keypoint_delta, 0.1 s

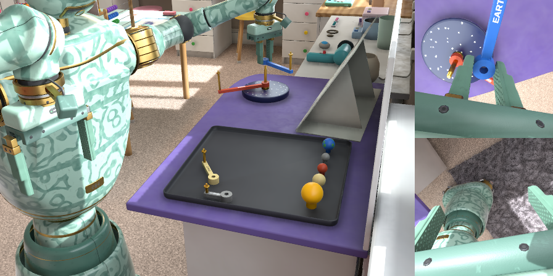R -251 376 633, 0 100 0, -60 0 -80, 110. L 165 513 1518, 1 100 -1, -84 0 -54, 27. Base. Camera 671, -2 47 88, 100 5 0

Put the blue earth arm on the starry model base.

R500500500 L510502542507500509493500494 B500500500
